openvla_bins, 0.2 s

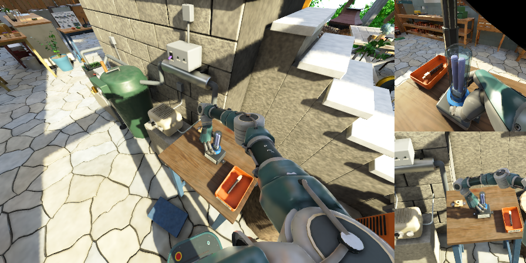R 100 93 731, 49 76 42, -50 64 -58, 48, tips 17 15 124, 25 78 125, 5 78 125, -10 43 56, -22 41 51. Base. Camera 688, 0 -66 -75

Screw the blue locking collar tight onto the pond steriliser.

128 127 129 126 167 172 88 128 128 128 128 128 128 128 128 128 128 128 128 128 128 128 128 128 128
